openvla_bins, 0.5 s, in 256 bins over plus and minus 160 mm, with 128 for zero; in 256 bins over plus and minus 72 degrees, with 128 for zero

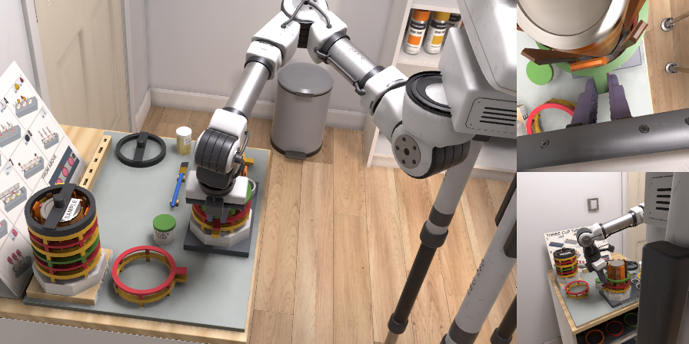R -82 87 1243, -5 54 84, 99 12 -1, 15. Base. Camera 1005, 8 -76 -64

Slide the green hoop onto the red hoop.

127 136 134 129 128 128 60 128 128 128
